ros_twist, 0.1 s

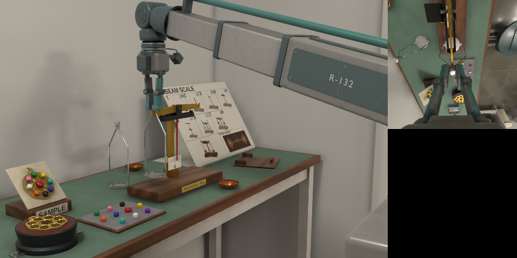R 788 -173 250, 0 0 -100, -100 3 0, 14. Base. Camera -23 765 385, 58 -80 -16, -81 -59 0

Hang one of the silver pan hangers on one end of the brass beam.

twist: {linear: {x: 0.000, y: 0.000, z: 0.000}, angular: {x: 0.00, y: 0.00, z: 0.00}}
gripper: {position: 0.035}
cmd_vel: {linear: {x: 0.000, y: 0.000}, angular: {z: 0.00}}
